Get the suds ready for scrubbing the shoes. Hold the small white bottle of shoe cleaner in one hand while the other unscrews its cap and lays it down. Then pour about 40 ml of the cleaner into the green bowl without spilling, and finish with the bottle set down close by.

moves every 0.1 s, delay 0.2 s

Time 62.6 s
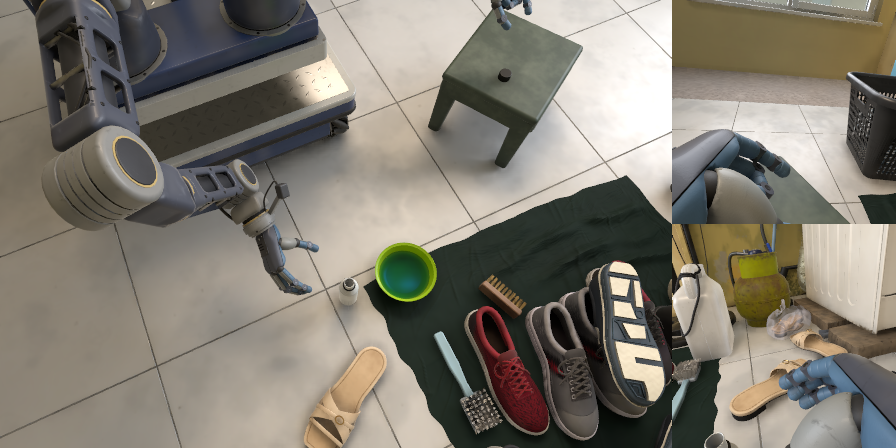C567 R484711319581557485482500402070t513498604i518581605m503580605r490581602e429617316 L588667436552558437423500436032t513491604i513430605m506463562r492466555e522570481

hold
hold
hold
hold
hold
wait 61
done
